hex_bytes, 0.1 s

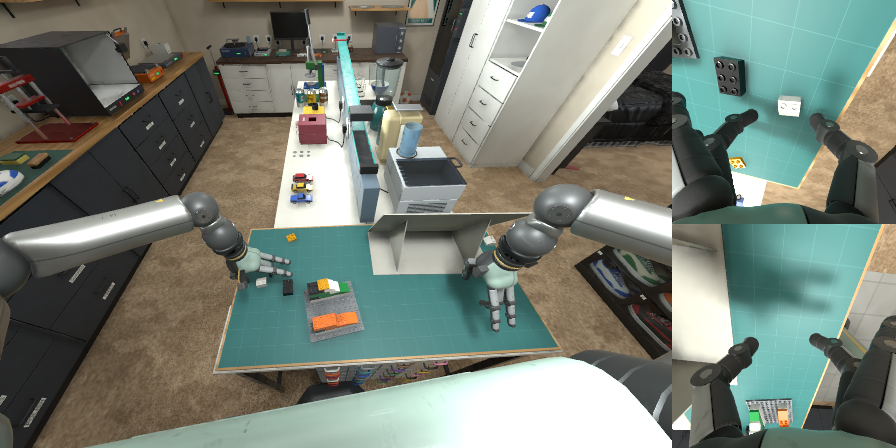R 383 584 266, 0 100 0, 23 0 -97, 59, tips 0 -39 145, 23 102 129, 0 38 146, -23 102 129. L -246 649 335, 12 99 4, -97 12 -19, 60, tips 0 39 145, 23 -102 129, 0 -38 147, -23 -100 131. Base. Camera 717, 0 76 65, 100 0 0

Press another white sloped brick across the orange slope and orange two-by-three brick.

8008008008008008008608008008008008008008008008008008008007F4818801800800800851800800800800800800800800800800800800800800800
